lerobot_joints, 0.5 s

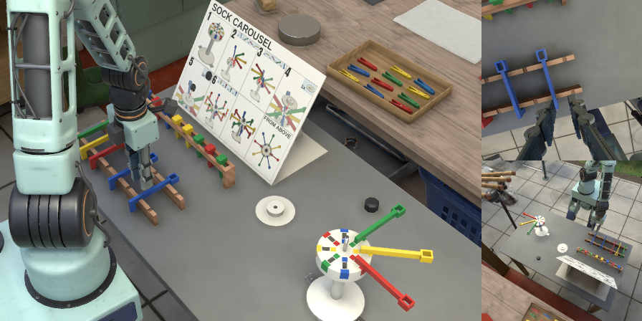R joints -54 23 -12 134 10 24 30, 278 230 118, 0 -2 -100, 7 -100 2, 24. Torso joints 393. Base. Camera -121 -688 1152, 41 57 -71, 82 -58 0
{"j1.pos": -54.5, "j2.pos": 23.4, "j3.pos": -12.2, "j4.pos": 133.9, "j5.pos": 10.1, "j6.pos": 24.1, "j7.pos": 29.9, "grip.pos": 17, "t1.pos": 393.4, "forward.pos": 0.0, "left.pos": 0.0, "turn_left.pos": 0.0}

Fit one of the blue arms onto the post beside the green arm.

{"j1.pos": -53.8, "j2.pos": 30.5, "j3.pos": -8.3, "j4.pos": 132.9, "j5.pos": 13.4, "j6.pos": 17.5, "j7.pos": 29.6, "grip.pos": 17, "t1.pos": 393.4, "forward.pos": 0.1, "left.pos": 0.1, "turn_left.pos": 0.0}
